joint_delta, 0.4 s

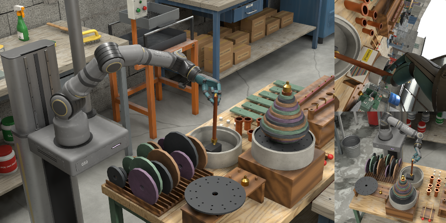R joints -18 40 58 95 -109 71 41, 454 380 234, 70 -48 -53, 58 81 4, 4, tips 13 27 104, 14 48 105, 6 38 52. Torso joints 579. Base. Camera 1501 -949 1089, -62 63 -47, 73 68 -4

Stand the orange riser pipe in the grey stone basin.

R508491503517495497522496t502518493i504481491m500500500 B500500500
